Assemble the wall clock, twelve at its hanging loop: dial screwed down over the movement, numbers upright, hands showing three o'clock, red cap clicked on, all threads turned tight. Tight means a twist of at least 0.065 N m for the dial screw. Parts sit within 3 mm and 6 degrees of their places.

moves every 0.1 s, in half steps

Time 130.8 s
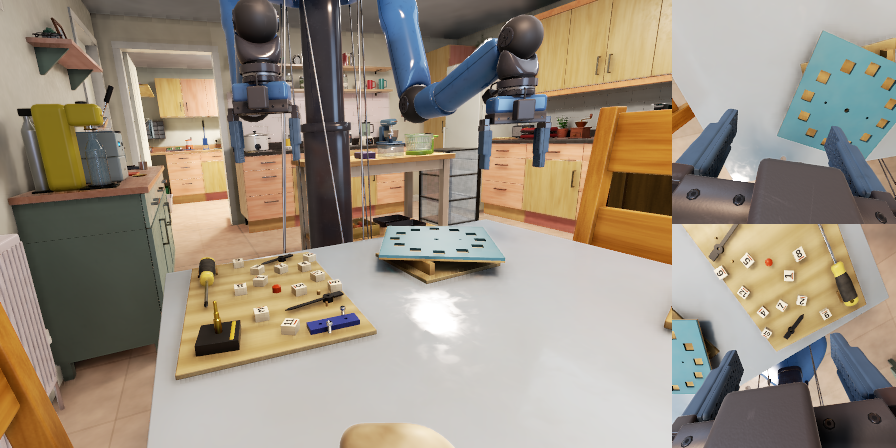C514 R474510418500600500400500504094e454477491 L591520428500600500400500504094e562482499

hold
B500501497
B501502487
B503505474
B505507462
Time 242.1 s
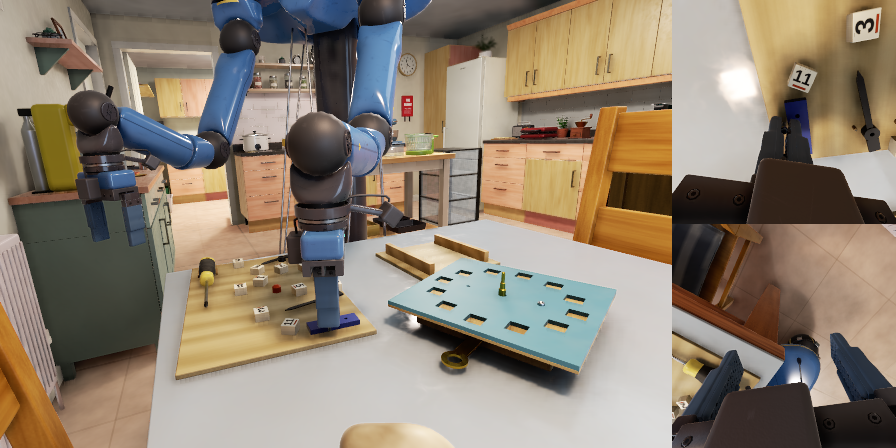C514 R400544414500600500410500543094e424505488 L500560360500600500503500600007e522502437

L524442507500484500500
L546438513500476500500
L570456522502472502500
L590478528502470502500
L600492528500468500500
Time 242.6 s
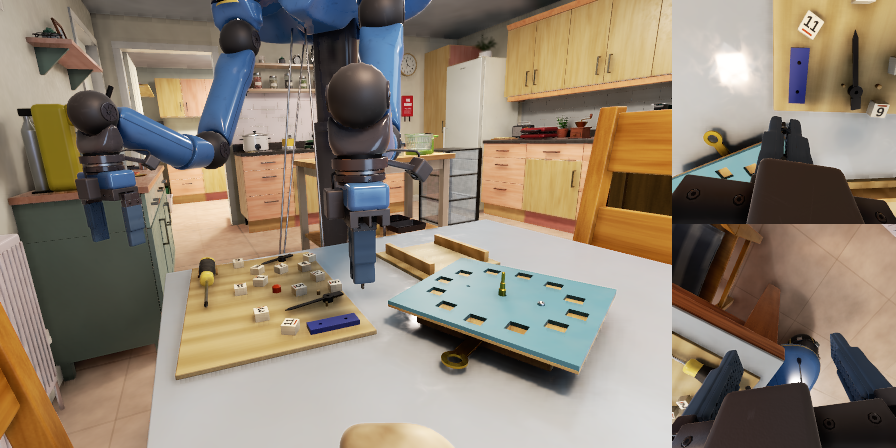C514 R400544414500600500410500543094e424505488 L514548364499600500482500598007e528506441

L600498528500468498500
L598500529502468498500
L598502529502470500500
L596504529500470500500
L589506526500472500500
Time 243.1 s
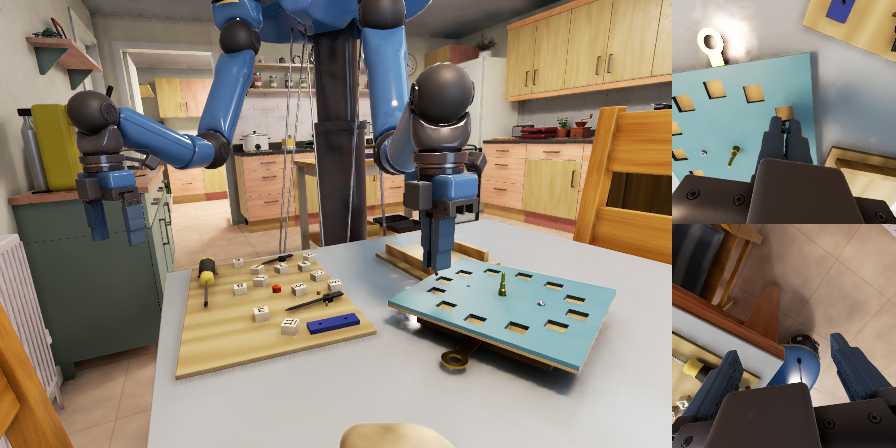C514 R400544414500600500410500543094e424505488 L541548372499600500453500588007e539511449

L568512521502478500500
L543516511500478498500
L520512506500448498500
L504504501500414500500
L500500500500398500500
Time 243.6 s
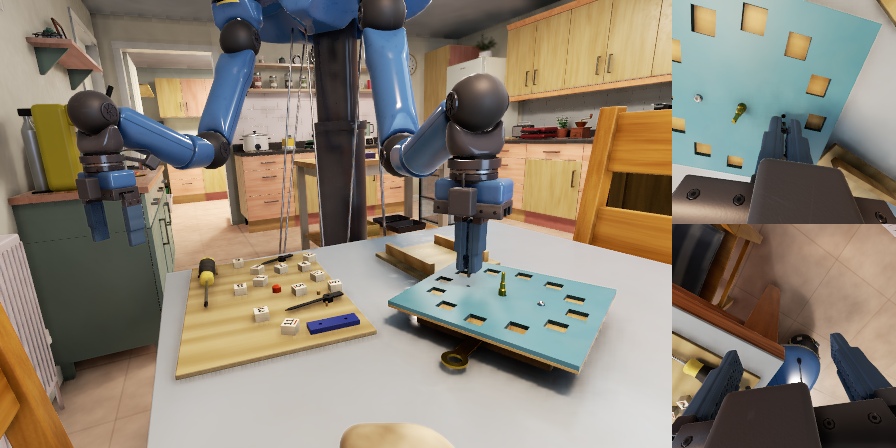C514 R400544414500600500410500543094e424505488 L552551375500600500419500559007e542512452

L500498500500396500500
L498498500500396500500
L498498500500396500500
L500500500500396502500
L500500500500396502500
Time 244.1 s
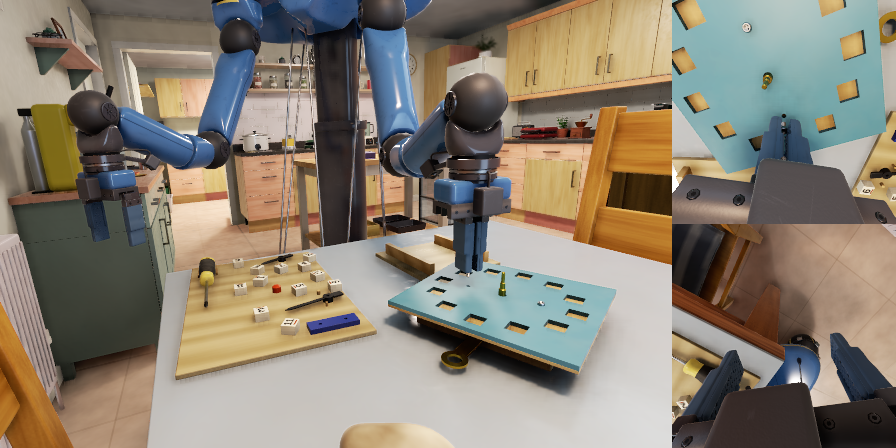C514 R400544414500600500410500543094e424505488 L552551375500600500406500465007e542512452

L500500500500396500500
L500500500500394500500
L500500500500394500500
L500498502500396500500
L500498502500396500500
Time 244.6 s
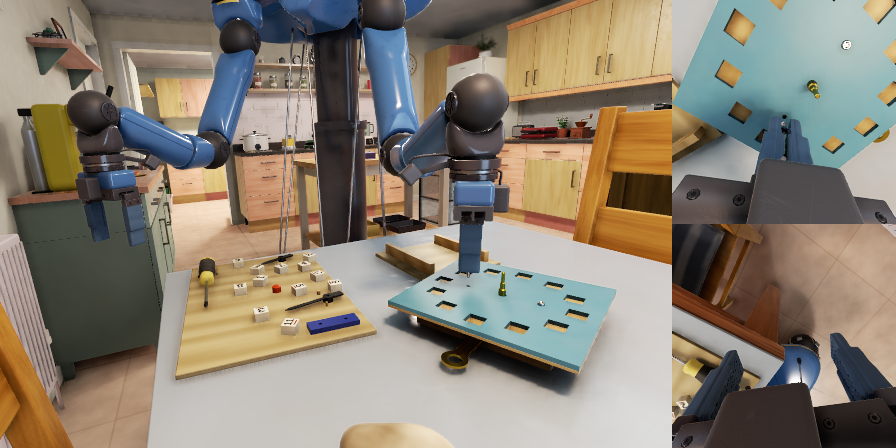C514 R400544414500600500410500543094e424505488 L552551375500600500468500405007e542512452

L500500500500394500500
L500500500500394500500
L500498500500396500500
L500500500500396500500
L500500500500394500500
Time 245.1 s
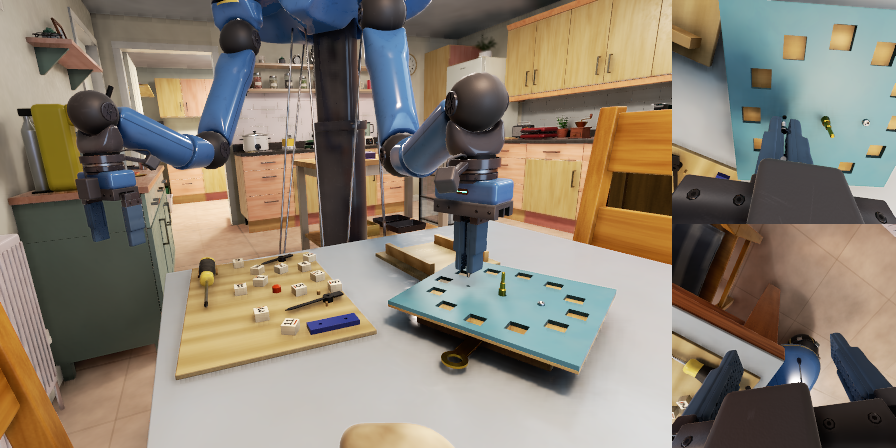C514 R400544414500600500410500543094e424505488 L552551375500600500569500428007e542512452

L500500500500394500500
L500498500500402500500
L500498502500440500500
hold
L500500500
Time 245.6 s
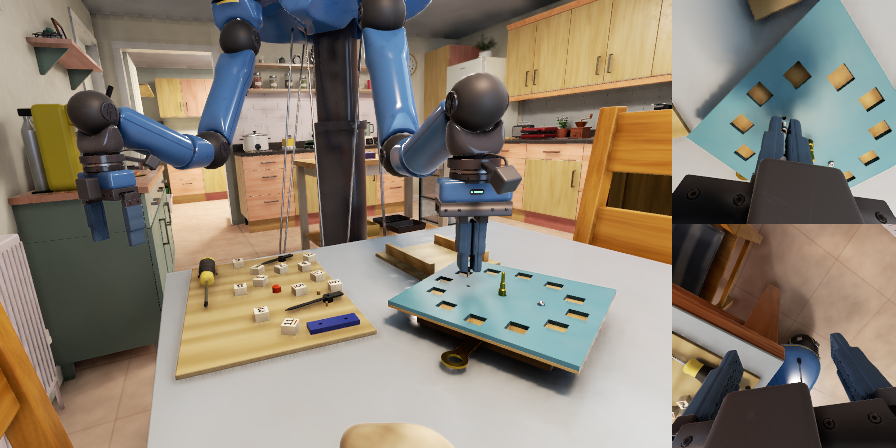C514 R400544414500600500410500543094e424505488 L552550375500600500599500486007e542512452

L500500500500500500500
hold
L500502500
L500508500
L500516498
L500518500
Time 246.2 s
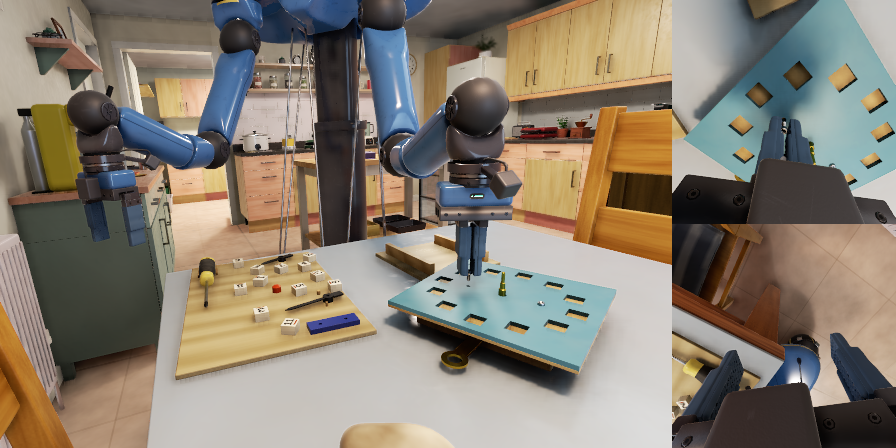C514 R400544414500600500410500543094e424505488 L552553375500600500599500486007e542512452

L500516500
L500516500
L500516500
hold
L500502500
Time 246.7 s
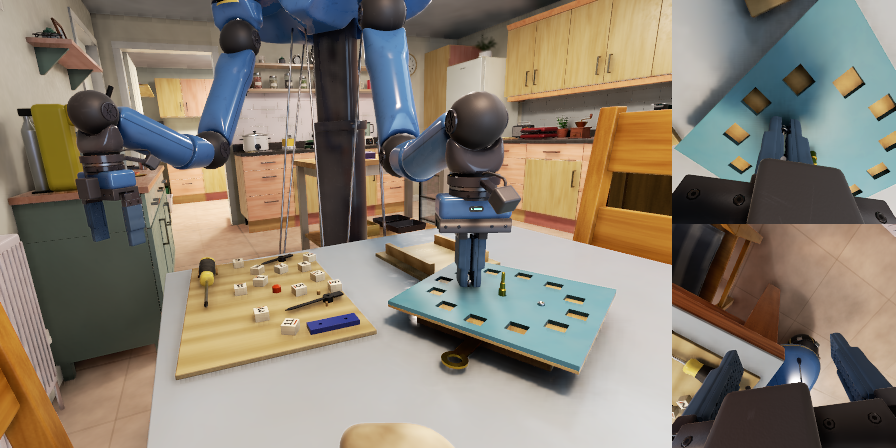C514 R400544415500600500410500543094e424505488 L552556375500600500599500486007e542513453

hold
hold
L500502500500546500500
L500502500500592500500
L500502500500608500500
L500502500500610500500
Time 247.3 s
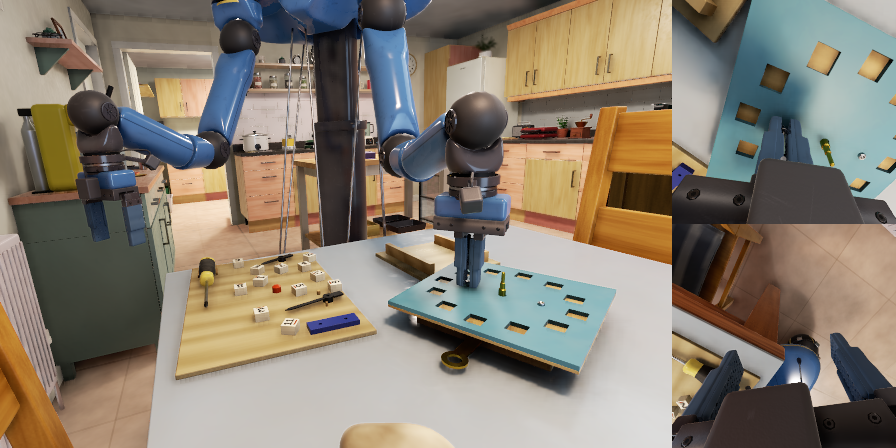C514 R400544415500600500410500543094e424505488 L552556375500600500578500438007e542513453

L500502500500610500500
L500502500500610500500
L500502500500612500500
L500502500500612500500
L500502500500610500500
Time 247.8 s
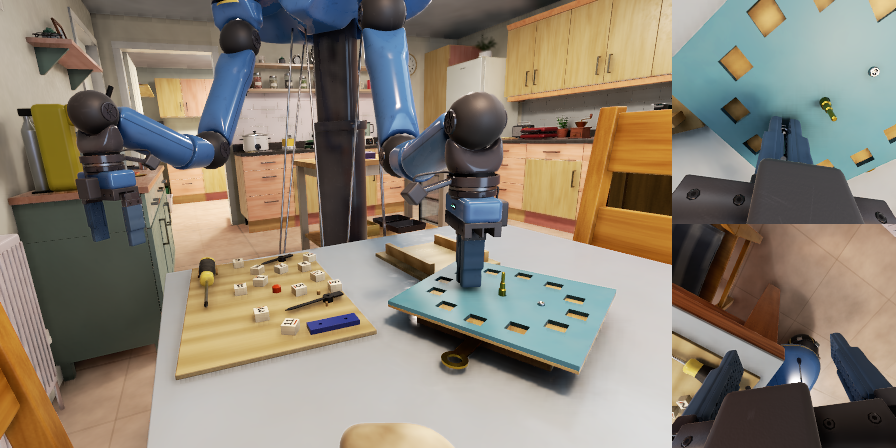C514 R400544415500600500410500543094e424505488 L552556375500600500486500401007e542513453

L500502500500610500500
L500502500500612500500
L500502500500612500500
L500502500500610500500
L500502500500610500500
